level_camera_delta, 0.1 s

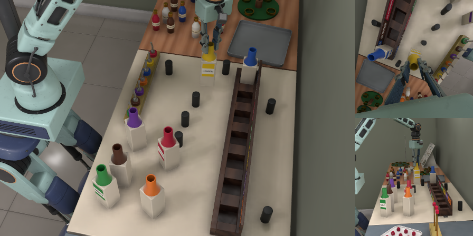R 104 902 1041, -1 100 0, -87 0 -49, 26. Base. Camera 1903, 0 77 63, 100 0 0

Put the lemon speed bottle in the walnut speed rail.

R506478477500516500474 B500500500
